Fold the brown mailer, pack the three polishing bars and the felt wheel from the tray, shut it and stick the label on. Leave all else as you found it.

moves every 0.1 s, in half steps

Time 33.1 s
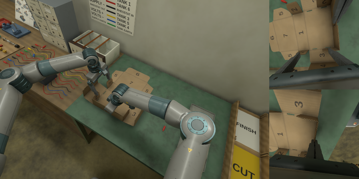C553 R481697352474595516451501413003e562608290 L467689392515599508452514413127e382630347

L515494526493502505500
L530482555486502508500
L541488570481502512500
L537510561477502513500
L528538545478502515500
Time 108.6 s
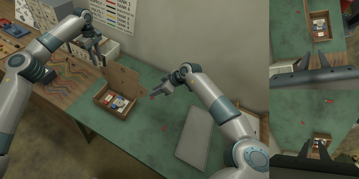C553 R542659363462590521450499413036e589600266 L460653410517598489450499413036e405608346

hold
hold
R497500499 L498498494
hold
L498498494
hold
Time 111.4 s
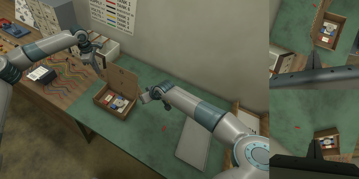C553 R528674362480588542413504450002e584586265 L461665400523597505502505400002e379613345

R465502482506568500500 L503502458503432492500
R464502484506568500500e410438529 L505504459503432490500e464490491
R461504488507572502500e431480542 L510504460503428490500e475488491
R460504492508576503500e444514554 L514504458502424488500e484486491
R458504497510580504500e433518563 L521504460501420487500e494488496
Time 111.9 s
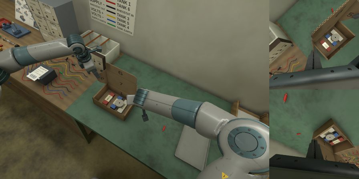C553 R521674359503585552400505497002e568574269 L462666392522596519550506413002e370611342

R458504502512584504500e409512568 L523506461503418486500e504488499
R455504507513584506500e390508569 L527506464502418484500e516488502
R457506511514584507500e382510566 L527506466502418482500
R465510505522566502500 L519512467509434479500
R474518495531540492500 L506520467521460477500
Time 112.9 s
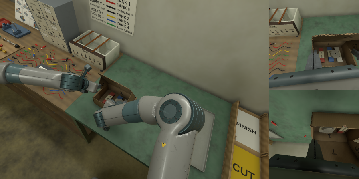C553 R510682358543559568417495556002e538583290 L464674380530576558591496459002e360616339

R499526487528494478500e494590543 L487530479532508488500
R501518491521494483500e497568531 L492522484522506491500
R502510493e501546519 L496512491514504497500
Re499522509 L500504494
hold
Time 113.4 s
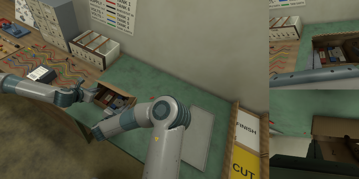C553 R510685357546544577415497553002e537594296 L462678378537564567589497455002e354624337

hold
hold
L502498495498500501520
hold
L501498497
L500496500500500500500
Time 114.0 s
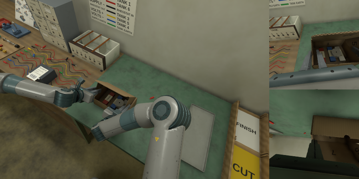C553 R510685357546544577415497553002e537595296 L462679378537565567589497455022e354624338

L494488491
L477464464
L460434447500506504534
L450408455498524516500e434440453
L451398480497544529500e430426444
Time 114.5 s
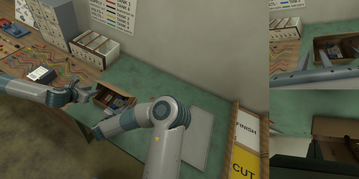C553 R510685357546544577415497553002e537595296 L457671372537566566588499452056e348619334

L462398508494558539500e443420447
L472404526493564542500e467424459
L479408534494568543500e495430476
L486410536494570543500
L498414529492574546500
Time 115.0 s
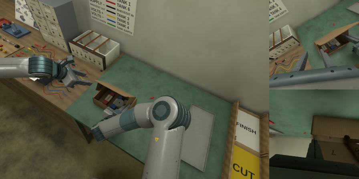C553 R510685356546544577415497553002e537595296 L451652377540579546557517420056e341604326

L524424516492580550500
L552438501492586555500
L585456481492588557500
L608470468492588557500e687436553
L621480459492588557500e704442544
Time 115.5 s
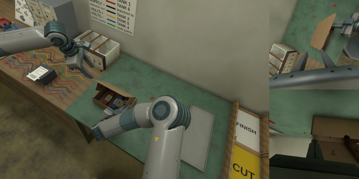C553 R510685356546544577415497553002e537595296 L461641378527594520497522402056e365592334

L619492457493582552500e702456532
L594516465495564541500
L563544475497544529500
L529566480
L508574482
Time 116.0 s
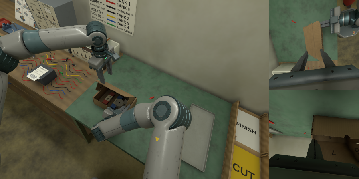C553 R510685356546544577415497552002e537594296 L478645372506599509452510413056e394588339

L493572477
L491570478e483530511
L497574486498500501500e492532512
L503572497493500503500e510534515
L509564507482498509500
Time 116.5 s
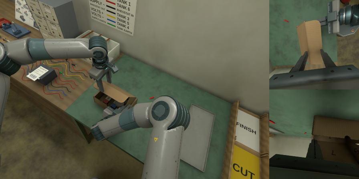C553 R510685357548544576416498554002e536595296 L476658368503600506450507414057e393594341

R497498497 L511552511477498513500
L510544515480498510500
L511540517494498502500
L511538522518498491500
L510534520532498483488
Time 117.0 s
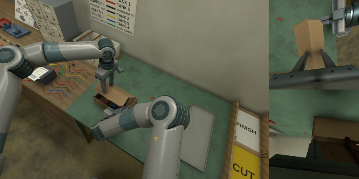C553 R510686356547544576416498554003e536595296 L479666371499600497450497413057e399599344

L507522512530498484500
hold
hold
hold
hold
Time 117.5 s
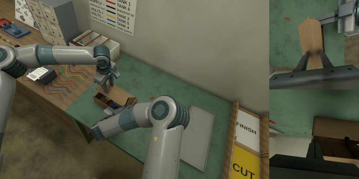C553 R510686356547544576416498554002e536595296 L480668373506599511451512414046e394599344

hold
R499494498503498501520
hold
hold
hold
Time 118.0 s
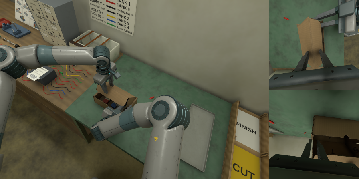C553 R510685357547543577415497553022e536594296 L479669373506599511451512414047e394599344

R501500497
R490492480e513512501
R476478456e513512501
R463468435e503504501
R457460424
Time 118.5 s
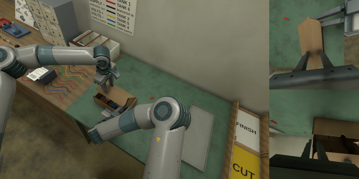C553 R507683351546544577415497553022e537596296 L479669373505599510451512414047e394599344

R489464423486490497500
R536472423466474490500
R565484442445456485500e630410414
R568492466432442482500e645406393
R552496490429434483500e632414388
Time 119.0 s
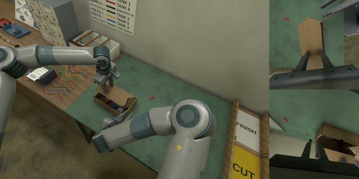C553 R512678339536559572407514534022e551583286 L479669373505599510451512414047e394599344

R535498508435432487500e608436397
R526498516442434490500e582452414 Le502500499
R519498521448434495507e555460433
R513498523455436496500e532466451
R510498524461438500500e524482467
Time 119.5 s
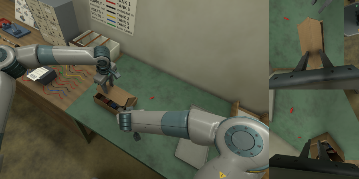C553 R518679341512584553405525482029e567572269 L479669373505599510451512414047e394599343

R508498527466440501500e536516483
R507500528469440504515e562562499
R504504531470436505500e582610513
R503510529471434507500e585644524
R502512532471432509540e568658536
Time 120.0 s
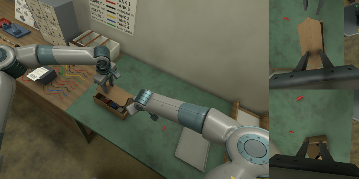C553 R519679348492594534421515440044e578584268 L479669373505599511451512414047e394599343

R492530540474436510540e528648554
R479552551478442509526
R475566546484458508500
R481566529
R492548512498490501500
